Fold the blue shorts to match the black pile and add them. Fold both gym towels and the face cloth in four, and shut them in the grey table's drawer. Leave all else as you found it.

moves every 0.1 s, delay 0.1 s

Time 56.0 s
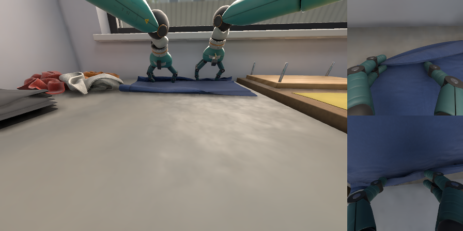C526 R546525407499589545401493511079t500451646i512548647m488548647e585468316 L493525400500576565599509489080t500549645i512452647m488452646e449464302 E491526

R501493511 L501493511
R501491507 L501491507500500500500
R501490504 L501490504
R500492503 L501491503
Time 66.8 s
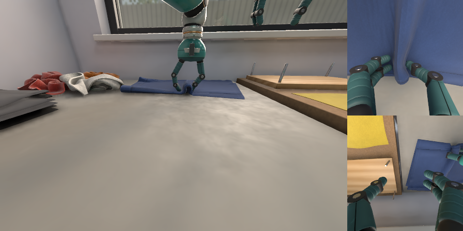C526 R576479354501600509401500511079t500451646i512548647m488548647e618444292 L519526359500600500599500489029t500509646i512461646m488464646e481466294 E491526

L500504500t500495500
Lt500494500
Lt500495498i500505500m500505500
Lt500484490i500516498m500516497
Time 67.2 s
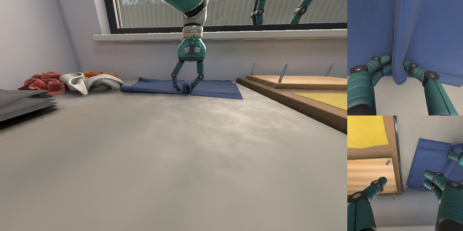C526 R576479354501600509401499511079t500451646i512548647m488548647e618444292 L519526359500600500599500489024t500504646i512461646m488464646e481466294 E491526

L500505500t500475482i500526495m500526494
Lt500474481i500526494m500527493
Lt500480486i500521494m500521494
Lt500481487
Lm500521494
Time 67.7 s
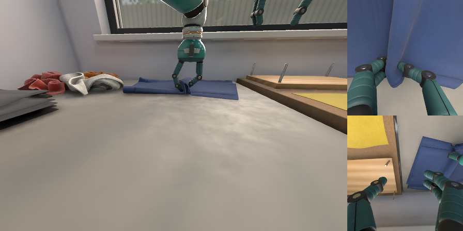C526 R576479354501600509401500511079t500451646i512548647m488548647e618444292 L519527359500600500599500489001t500492639i512474645m488474645e481467294 E491526

hold
L501504500i500521494m500523493
hold
hold
